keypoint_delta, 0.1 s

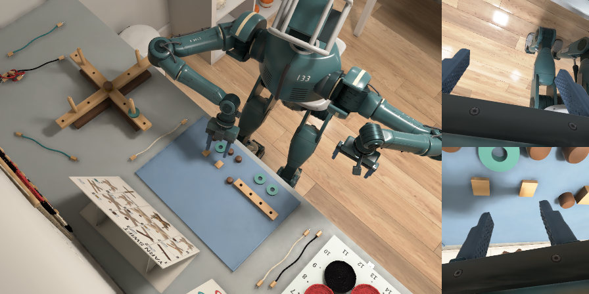R 29 1496 734, -20 88 -43, 91 1 -41, 60. L 472 1340 610, 0 100 1, -82 0 57, 110. Base. Camera 2370, 3 89 45, 100 -3 0

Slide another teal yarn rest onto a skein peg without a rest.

R543506478509500487515499502 L500500500 B500500500
